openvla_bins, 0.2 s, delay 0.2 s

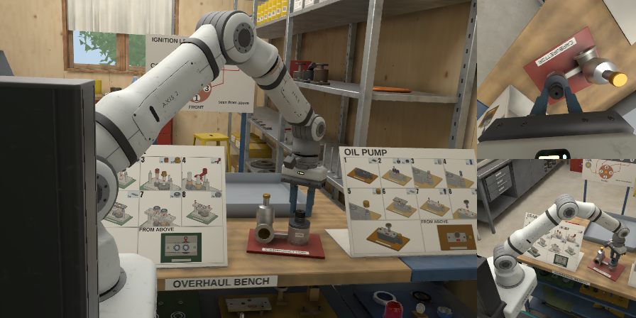R 167 137 1148, -6 98 21, -87 -15 48, 33. Base. Camera 476, 5 -97 -22

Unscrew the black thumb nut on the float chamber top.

128 128 128 128 128 128 51 128 128 128
